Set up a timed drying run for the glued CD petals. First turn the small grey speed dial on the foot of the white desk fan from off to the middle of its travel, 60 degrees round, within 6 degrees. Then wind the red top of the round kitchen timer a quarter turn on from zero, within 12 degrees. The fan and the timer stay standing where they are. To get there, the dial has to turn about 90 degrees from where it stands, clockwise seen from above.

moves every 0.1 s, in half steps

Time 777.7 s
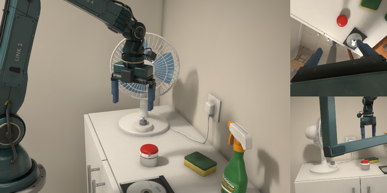C521 R493596492500600500590500456110

R500500500500500500497
R501504506503498500500
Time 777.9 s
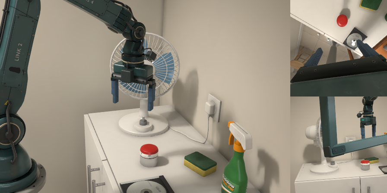C521 R493596492500600500590500456110

R504508514506494499488
R509518527510488500500
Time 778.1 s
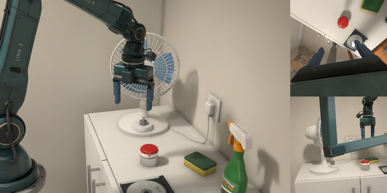C521 R493597494500600503591501458098

R511528544517480501490
R512536556522476502500
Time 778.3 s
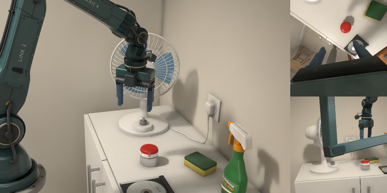C521 R495601499499600510594504466088

R514538560524474501490
R516540561526472500500
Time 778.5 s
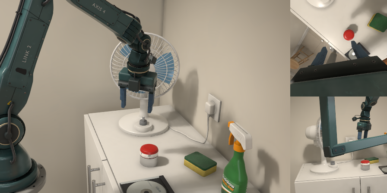C521 R496605506497598518597507475078

R516540561526472500491
R516538561526472500500
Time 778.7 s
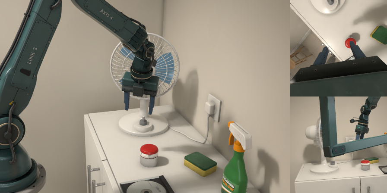C521 R498609512495596526599509486069

R514538560524474501490
R514538560524474501500
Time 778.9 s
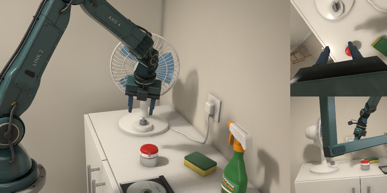C521 R499613518492594534599510497059

R513538561526472500497
R513538561526472500500
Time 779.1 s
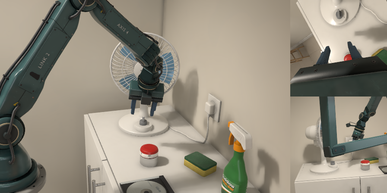C521 R500617525488590541599510508056

R514538560526474500500
R514538560526474500500
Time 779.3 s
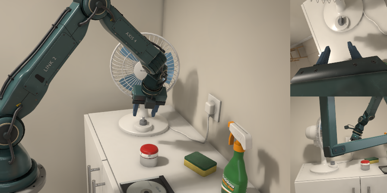C521 R502621531483586548598509518056

R513538558524472501500
R513536558524472501500
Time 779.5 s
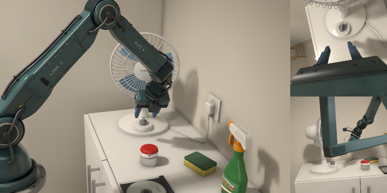C521 R503625537477582553595507529056

R513538558526474500500
R511534554523476500500
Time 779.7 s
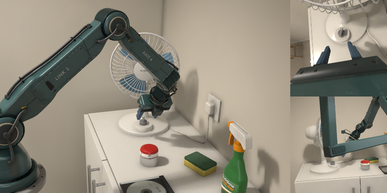C521 R504629544472577558592504538056

R510530549520478501500
R507524536516482500500
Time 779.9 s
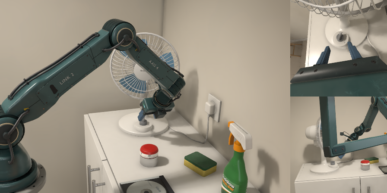C521 R505632548468573560589502546056

R504516524511488499500
R503508512507494501500
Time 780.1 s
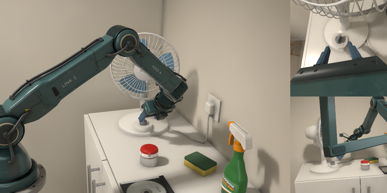C521 R506633550465571561587500549056

hold
hold
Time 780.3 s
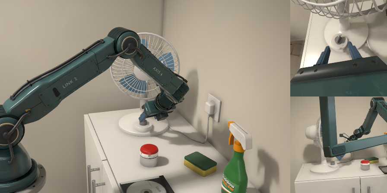C521 R506633551465571562587500550056

hold
R497506508
R492512517
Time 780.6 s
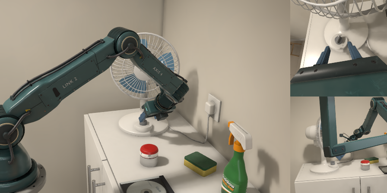C521 R506634551465571562587500549056

R486520524
R485522529
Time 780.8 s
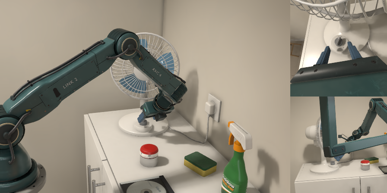C521 R504635553465571562587500550056

R485524529
R485522526
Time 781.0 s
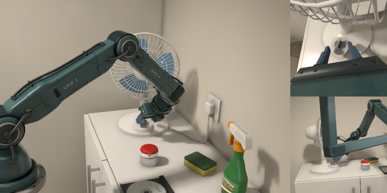C521 R503638557465571562587500549056

R489516517
R493510512
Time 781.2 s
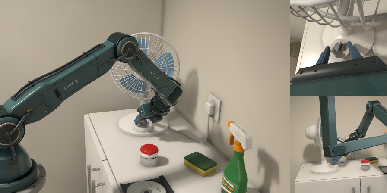C521 R501640559465571561587500550056

hold
hold
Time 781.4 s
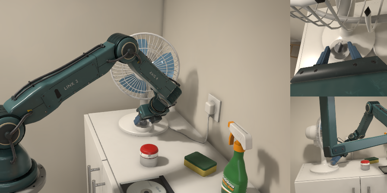C521 R501640559465571562587500549056

hold
R500500500500500500462
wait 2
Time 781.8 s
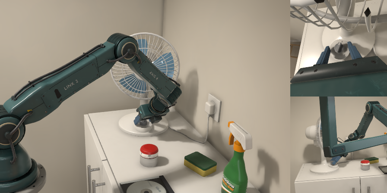C521 R501640559465571562587500549056

hold
hold
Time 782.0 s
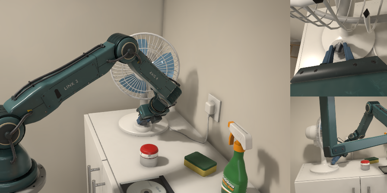C521 R501640559465571562587500549030

hold
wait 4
R500500500500506500500
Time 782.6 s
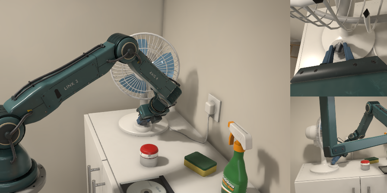C521 R501640559465571562587500549030

R500500500500512500500
R500500500500522500500
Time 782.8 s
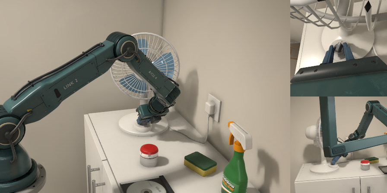C521 R501640559468571563589500546030

R500500500500530500500
R500500500498536499500
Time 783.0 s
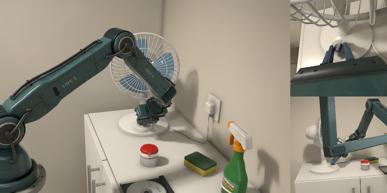C521 R501640560475570566593500536030

R500500500498538499500
R500500500500540500500
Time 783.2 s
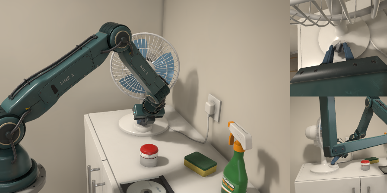C521 R501640560485571569598500522030

R501500498500538500500
R501500498500538500500
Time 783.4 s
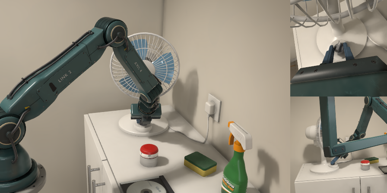C521 R502640560495570571600500508030

R501500498500538500500
R501500498498540499500
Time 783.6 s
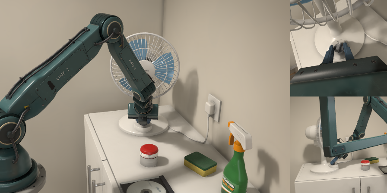C521 R502640560505570571600500494030

R501500498497540500500
R501500498499540502500
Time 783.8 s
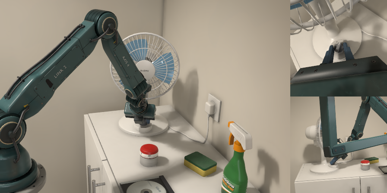C521 R502640560515571569598500479030

R501500498500538500500
R501500498500536500500
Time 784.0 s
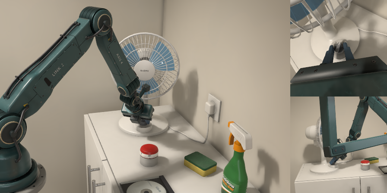C521 R502640559525570567594500465030

R501500498500530500500
R501500498498522499500
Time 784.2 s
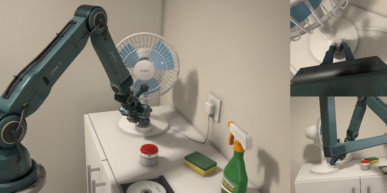C521 R502640559532570564589500455030

R500500500498514499500
hold
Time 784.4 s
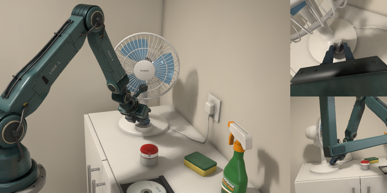C521 R502640559536570561586500450030

hold
hold
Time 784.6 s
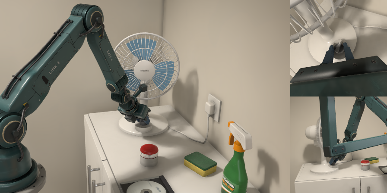C521 R502640559536570561586500449030

hold
hold
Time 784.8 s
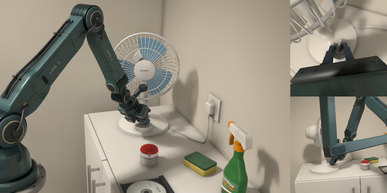C521 R502640559536570561586500449030

hold
hold
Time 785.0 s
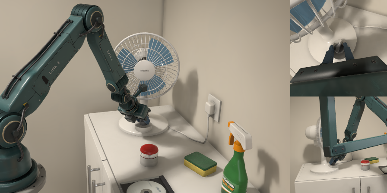C521 R502640559536570561586500449030

hold
hold
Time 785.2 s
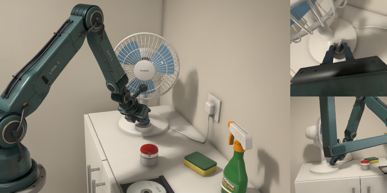C521 R502640559536570561586500449030

hold
hold
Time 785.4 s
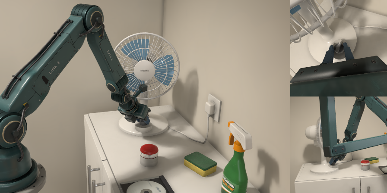C521 R502640559536570561586500449030

hold
hold
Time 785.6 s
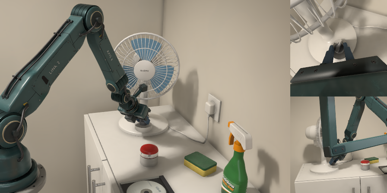C521 R502640559536570561586500449030

hold
hold
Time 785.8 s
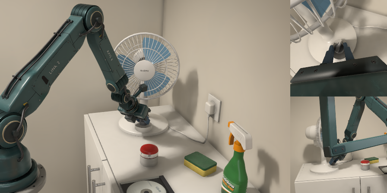C521 R502640559536570561586500449030

hold
hold
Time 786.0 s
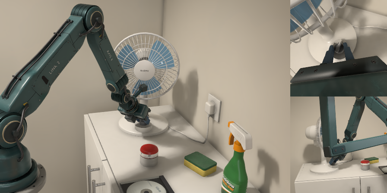C521 R502640559536570561586500449030

hold
hold
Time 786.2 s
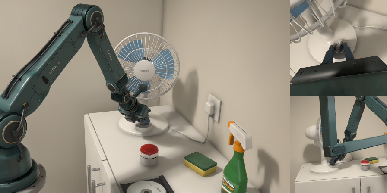C521 R502640559536570561586500449030

hold
hold
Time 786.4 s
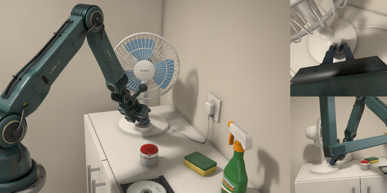C521 R502640559536570561586500449030

hold
hold
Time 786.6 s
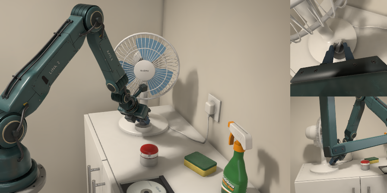C521 R502640559536570561586500449030

R500500500500500500526
hold
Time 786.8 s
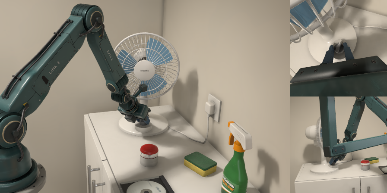C521 R502640559536570561586500449030

hold
hold
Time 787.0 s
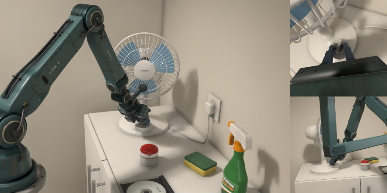C521 R502640559536570561586500449043

hold
hold
